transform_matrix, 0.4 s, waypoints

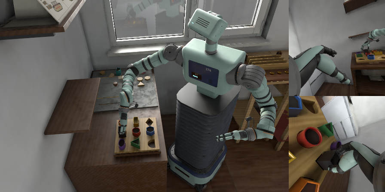R 560 -254 82, 22 -24 -95, 70 72 -1, 37, tips 12 14 104, 20 63 105, 5 64 105. L 309 248 163, 27 -74 -62, -84 14 -53, 81, tips 13 10 103, 18 -89 104, 3 -90 105. Base. Camera 1043 440 1005, -55 -55 -63, -67 74 -6
right matrix: -0.679 0.699 0.225 0.560 0.657 0.715 -0.237 -0.254 -0.326 -0.013 -0.945 0.082; gripper: 0.037; thumb: 0.012 0.014 0.104; index: 0.020 0.063 0.105; middle: 0.005 0.064 0.105
left matrix: -0.476 -0.837 0.268 0.309 -0.658 0.137 -0.740 0.248 0.583 -0.529 -0.616 0.163; gripper: 0.081; thumb: 0.013 0.010 0.103; index: 0.018 -0.089 0.104; middle: 0.003 -0.090 0.105
base: 0.000 0.000 0.000

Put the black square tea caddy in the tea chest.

right matrix: -0.679 0.699 0.226 0.560 0.658 0.715 -0.237 -0.254 -0.327 -0.012 -0.945 0.073; gripper: 0.022; thumb: 0.014 0.039 0.097; index: 0.019 0.051 0.103; middle: 0.005 0.051 0.101
left matrix: -0.476 -0.838 0.268 0.309 -0.658 0.137 -0.740 0.248 0.584 -0.529 -0.616 0.163
